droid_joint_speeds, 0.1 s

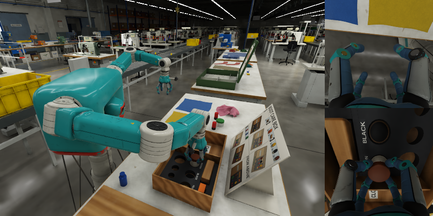R joints 81 35 -81 79 88 -79 -51, 515 -124 66, 0 1 -100, -35 94 0, 38, tips 0 -25 123, 26 0 123, 0 26 123, -26 0 123. L joints 67 102 -67 116 -78 82 -32, 361 461 181, 0 1 -100, 47 -88 -1, 80, tips 0 47 123, 46 0 123, 0 -47 123, -46 0 123. Torso joints 446. Base. Camera 380 -734 616, -3 90 -43, 100 3 -1

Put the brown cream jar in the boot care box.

[-0.04, -0.02, -0.02, -0.02, -0.03, 0.04, 0.00, 0.82, 0.000, 0.000, 0.000, 0.000, 0.000, 0.000, 0.000, 0.000, 0.000, 0.000, 0.000, 0.000, 0.00, 0.00, 0.00, 0.00, 0.00, 0.00, 0.00, 0.36, 0.000, 0.000, 0.000, 0.000, 0.000, 0.000, 0.000, 0.000, 0.000, 0.000, 0.000, 0.000, 0.000, 0.000, 0.000, 0.00]
